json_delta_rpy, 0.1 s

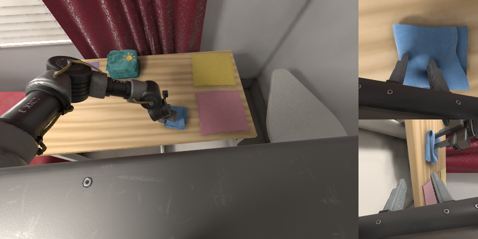R 213 -84 905, 89 22 -41, 39 13 91, 46. L 461 16 877, 31 -14 -94, -43 -91 0, 36. Base. Camera 109 -5 1616, 40 -4 -91, -9 -100 0

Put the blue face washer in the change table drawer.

{"left": {"position": {"x": -3.9, "y": -1.4, "z": -0.1}, "rotation": {"roll": -0.1, "pitch": -0.3, "yaw": -2.8}}}
